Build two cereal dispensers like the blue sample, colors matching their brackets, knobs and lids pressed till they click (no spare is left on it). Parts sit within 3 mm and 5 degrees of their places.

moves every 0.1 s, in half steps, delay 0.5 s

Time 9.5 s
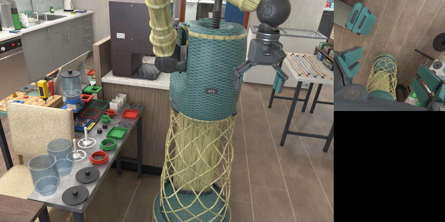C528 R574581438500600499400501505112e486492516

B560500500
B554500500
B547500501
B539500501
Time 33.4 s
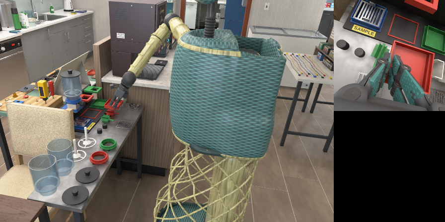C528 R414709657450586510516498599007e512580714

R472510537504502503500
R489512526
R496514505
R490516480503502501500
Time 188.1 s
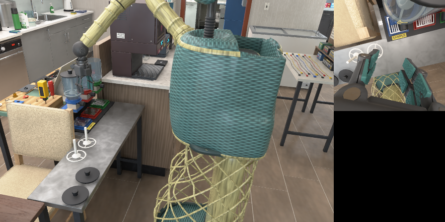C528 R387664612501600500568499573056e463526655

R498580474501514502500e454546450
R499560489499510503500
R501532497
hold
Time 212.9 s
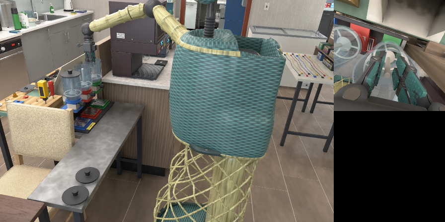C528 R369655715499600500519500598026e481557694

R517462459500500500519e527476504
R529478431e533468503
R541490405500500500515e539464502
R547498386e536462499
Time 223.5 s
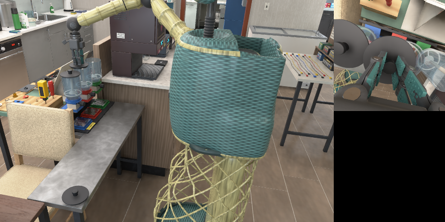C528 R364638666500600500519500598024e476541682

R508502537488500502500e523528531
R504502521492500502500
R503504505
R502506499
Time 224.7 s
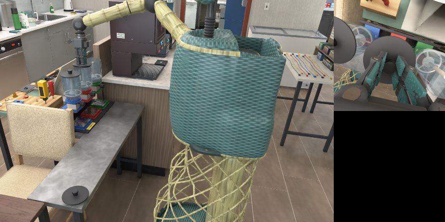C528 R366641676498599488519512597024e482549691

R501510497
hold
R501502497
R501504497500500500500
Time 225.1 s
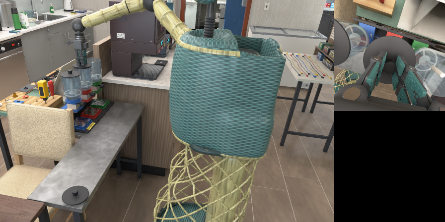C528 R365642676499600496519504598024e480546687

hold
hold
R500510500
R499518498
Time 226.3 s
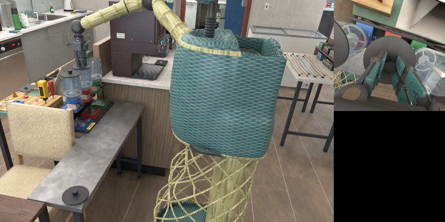C528 R365644675499600500519500598024e478545685

R501504502
R502498499
hold
R502498499502500499514
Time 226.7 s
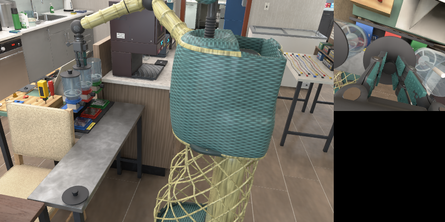C528 R365644676499600500519500598024e478546685

R502498499
hold
hold
R498498496
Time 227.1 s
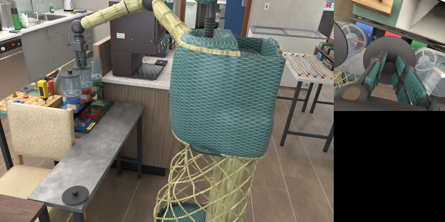C528 R365644676500600499519501598024e478546686

hold
hold
R502500499
hold
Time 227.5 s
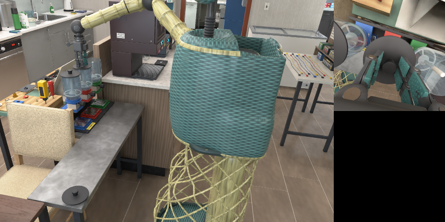C528 R366644676500600500519500598038e478546686

hold
hold
R501498497
hold
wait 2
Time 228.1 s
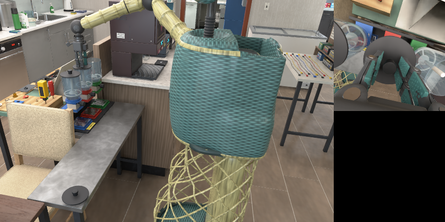C528 R366644676500600500519500598038e478546686

R501476497
R501456497500500500503
R503448489
R509456478500500500507
R519474454e515482499
R528492432500500500509e514482497
R537508406e511476490
R543518388500500500507e502474483
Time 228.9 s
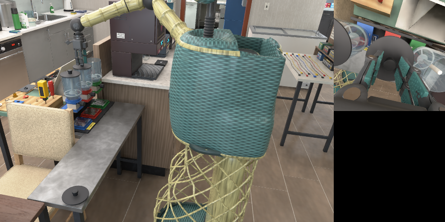C528 R366639676500600500519500598039e479544685

R546528379e493476479
R543534379e486478473
R541538379e479480468
R537542381e469482462
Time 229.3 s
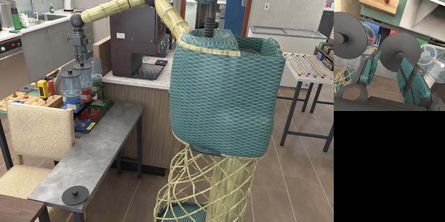C528 R368634669500600500519500598049e482539685

R535542380e462484457
R532544380e455486449
R528548380e449490441
R526550381e442494436
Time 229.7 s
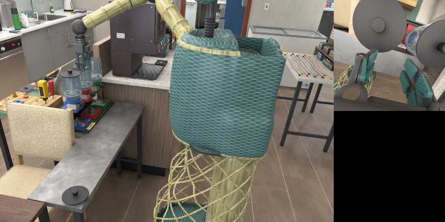C528 R378639642499600500519500598062e482533680

R521552381e438498429
R519552380e436500420
R517554381e436506416
R517554381e433510411
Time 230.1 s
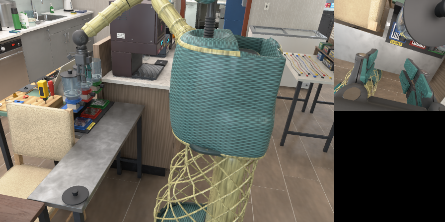C528 R386649617500600500519500598062e474529670

R515556382e435514405
R514556380e437518400
R512556381e442524397
R512556381e445526394
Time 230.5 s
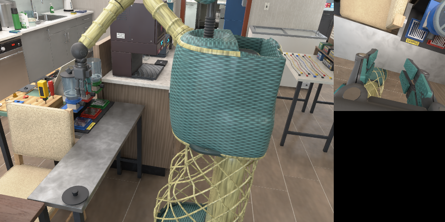C528 R391660592500600500519500598062e461528654

R512558381e448532392
R512556381e454534389
R512558381e461538390
R514556380e465542390
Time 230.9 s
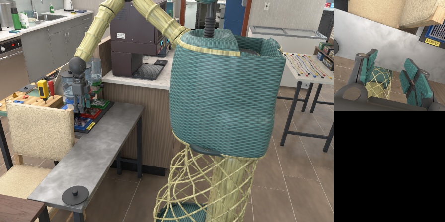C528 R394672566500600500519500598062e447530633

R512556381
R512556381
R512558381e479556394
R513558383e482562401
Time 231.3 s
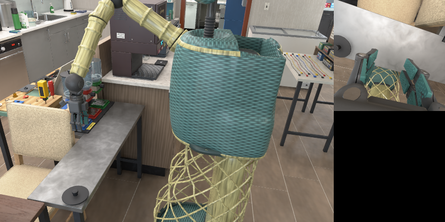C528 R397684541500600500519500598062e436536610

R513562385
R512564388e490570406
R512566397e480592440
R509568414e473610474
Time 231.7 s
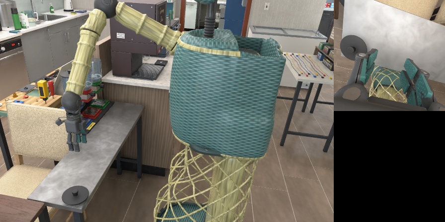C528 R400696516501600500519500598062e430545585

R504564446e474604498
R500554475498500501500e481580507
R500532491e490544507
hold
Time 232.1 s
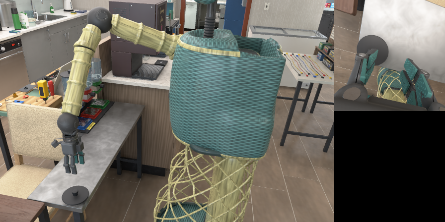C528 R403709491501600500519500598062e426560564

hold
hold
hold
hold
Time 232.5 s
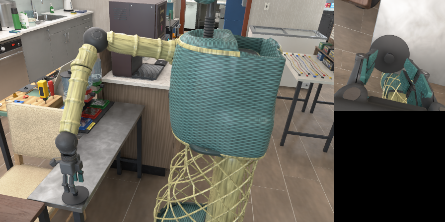C528 R404723478501600500519500598062e421580562

R498500501
hold
R498502501
hold
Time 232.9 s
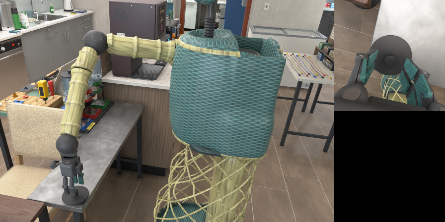C528 R404724478500600500519500598062e421582562

R500500500
hold
R501508502500500500478
R501526502
R501538502
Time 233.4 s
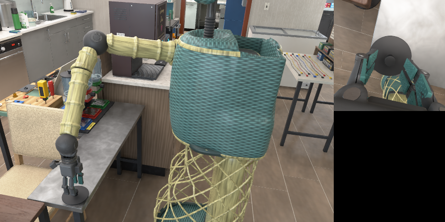C528 R404724478500600500519500598062e421582562

R500540500e495538503
R500530500e493538513
R501514502
hold
hold
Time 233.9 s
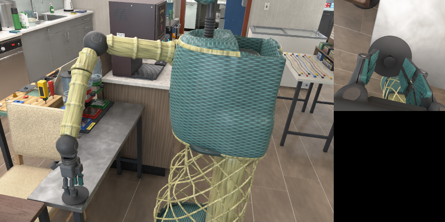C528 R404727479501600500519500598048e421584562

R502500499500500500491
hold
hold
hold
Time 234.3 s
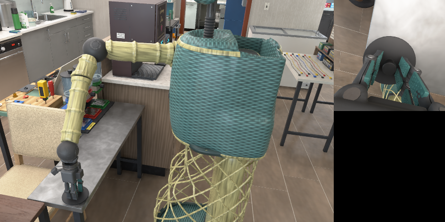C528 R404733479501600500519500598040e420591563

R500500500500500500469
hold
hold
hold
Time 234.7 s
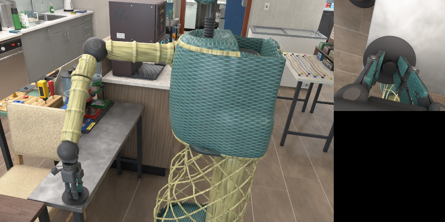C528 R404733479501600500519500598031e420591562

hold
hold
R499476503
R499452512
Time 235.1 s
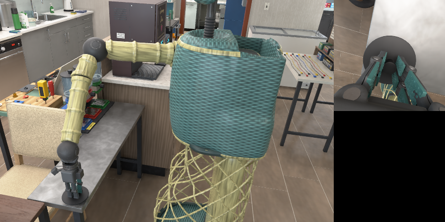C528 R404733479501600500519500598024e420591562

R500434534e499444541
R497430560e499434564
R494426584e501428585
R494426598e506426594
R495428607e510432601
R494432609e515436603
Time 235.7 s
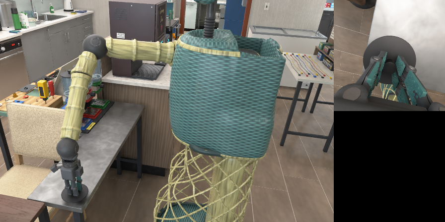C528 R404730479500600499519500598024e420586564

R495434611e520440604
R495434611e527442608
R495434611e531448608
R495436611e537452607
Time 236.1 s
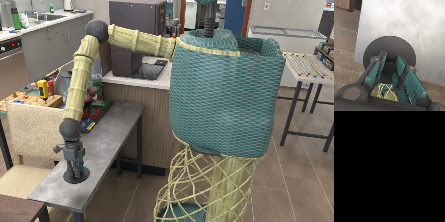C528 R403715493500600499519501598024e421571580

R493436612e543454608
R493436612e548460610
R493434612e554462607
R495436611e559466605
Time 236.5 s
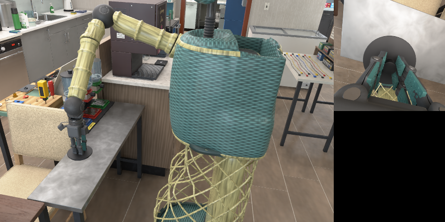C528 R402698519500600499519501598024e425557603

R495436611e564470602
R495436611e570472599
R492436610e572478595
R493436612e575484592
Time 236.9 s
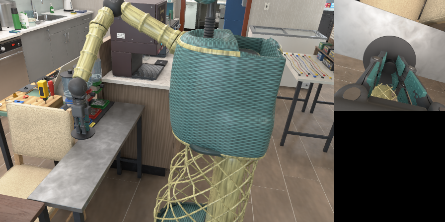C528 R400684543500600499519501598024e435546626

R493438612e577486586
R490438611e577492584
R488440612e576498578
R487442615e575502571
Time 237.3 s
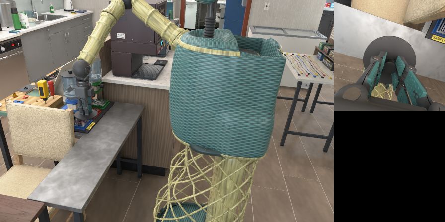C528 R399671567500600499519501598024e449539649

R484444617e573506566
R482446617e567510560
R482450617e561512552
R478454618e555516546
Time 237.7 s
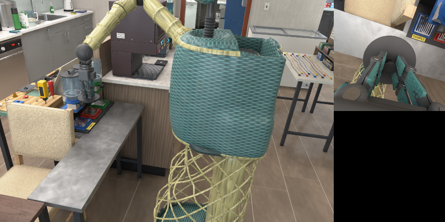C528 R398657591500600499519501598024e465537668

R476458618e547518539
R472464620e540520533
R469468622e531520529
R467474623e522522525
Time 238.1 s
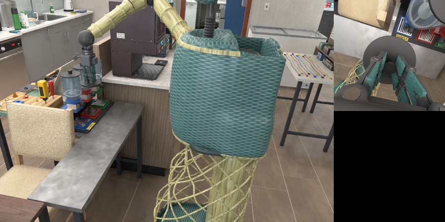C528 R395645615500600499519501598024e481538683

R465480624e515520519
R464486622e506520512
R463488623e498522510
R463492623e492520506
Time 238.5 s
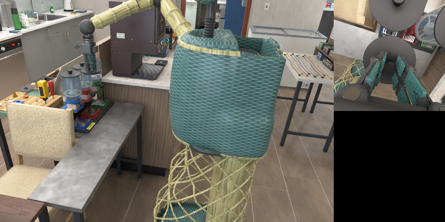C528 R390636640500600499519501598024e492542693

R462498621e484522504
R463506616e476526501
R467514601
R474522579
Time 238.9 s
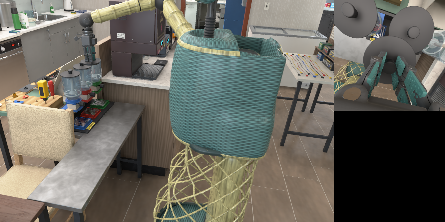C528 R384631663500600499519501598024e496547697

R485532549
R494536523
R497524508
hold
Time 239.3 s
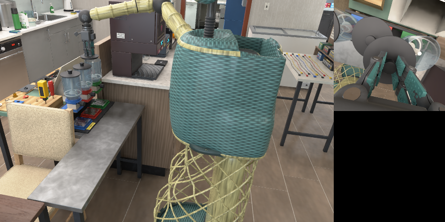C528 R375630692501600499519501598024e493552698

hold
hold
hold
hold
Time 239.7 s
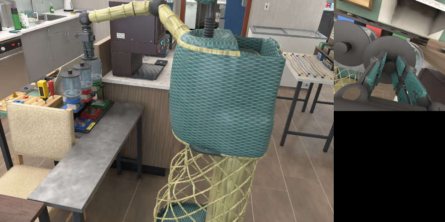C528 R371637704500600500519500598024e489556698

R503498496
hold
hold
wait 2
R506500520494500501500
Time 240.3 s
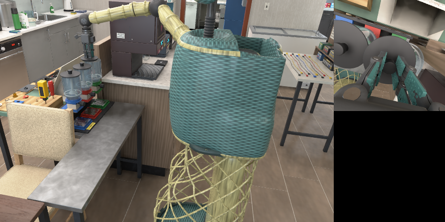C528 R371638705500600500519500598024e488556698

R510500537486500503500e517528520
R513502543484500504500e519534524
R510502536486500503500
R506502520492500502500
R503504505
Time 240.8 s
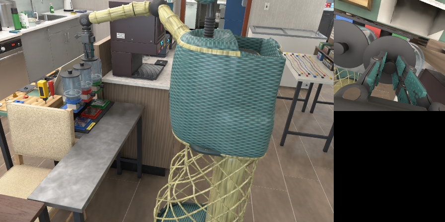C528 R371638704500600500519500598024e489556698

R500504496500500500500
R501506493
R502504499
R502502504503500501500
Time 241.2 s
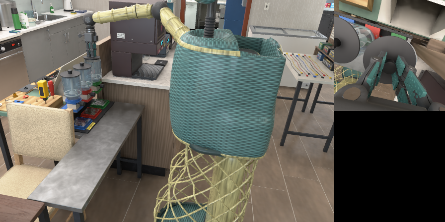C528 R373639713498599489519511598024e492562702

R502502499509500500500
R500508496516500496500
R500510496516500496500
R500510496512500498500
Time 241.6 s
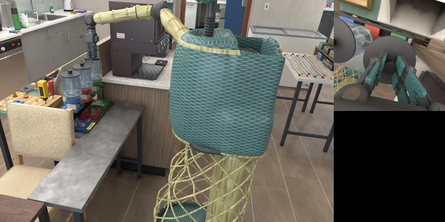C528 R373640714498599488519512597024e492563702

R502510499
R503514501
R501514502502500499500
hold
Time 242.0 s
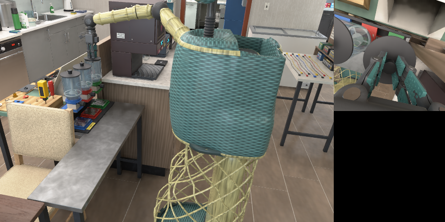C528 R373641714499600494519506598024e491561701

hold
hold
R502498499
R500484496
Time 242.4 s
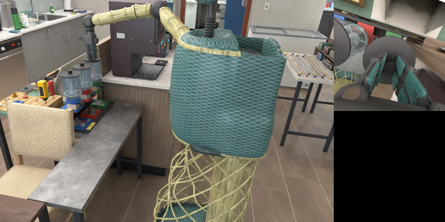C528 R373643713499600499519502598024e491561701

R495478478
R490476460e494490492
R489482454e492492493
R492486459e492492493
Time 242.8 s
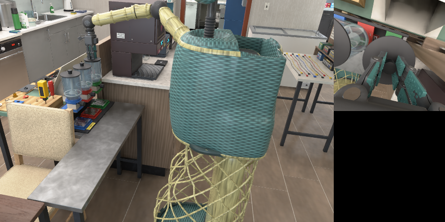C528 R373643713500600499519501598024e490561700

R495492473e495494496
hold
R501500502
hold
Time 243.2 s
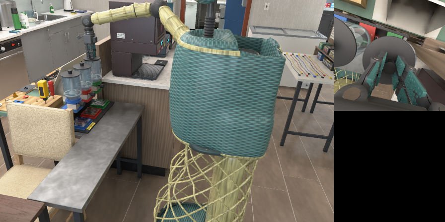C528 R372640710500600500519500598024e490558699

R501498502
R505498518495500503500
R510500536488500504500
R513502543487500505500
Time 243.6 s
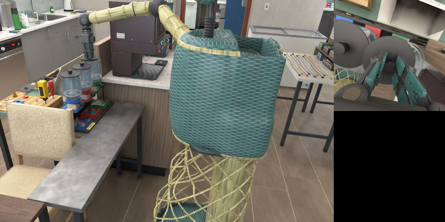C528 R371638704500600500519500598024e489557698

R510504537490500503500
R504504521495500503500
R501504506498500501500
R502506495
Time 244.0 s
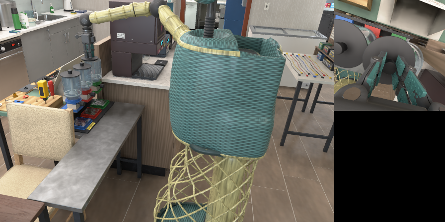C528 R371638706499600499519501598024e490558699

R503508494
R502504499
R502502504
R500504500508500498500e498506501
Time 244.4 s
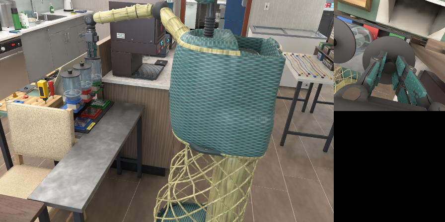C528 R373639715497600491519510598024e492561702

R501508497517500498500
R500510496517500498500
R501508497512500498500
R500510500
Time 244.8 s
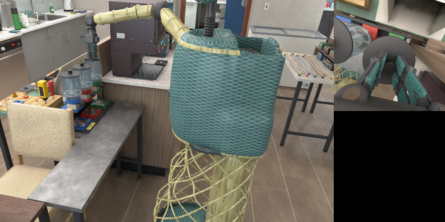C528 R373641715497600491519510598024e492562702

R500510500
R501506497
hold
hold
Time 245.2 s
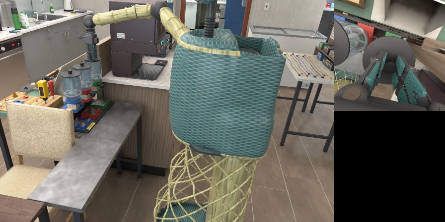C528 R373642714498600498519502598024e492561701

hold
R500512500
R499520498
R502526499
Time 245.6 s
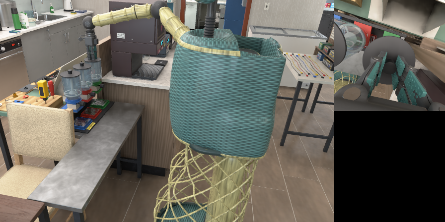C528 R373644714499600502519498598024e491560701

R501532502
hold
R501534502
hold
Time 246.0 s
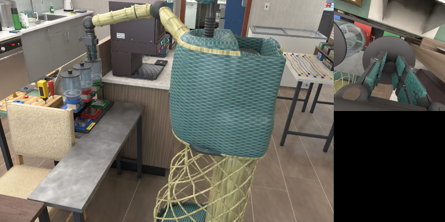C528 R373644714499600502519498598024e491560701

hold
R501522502
R501512502
R501506502
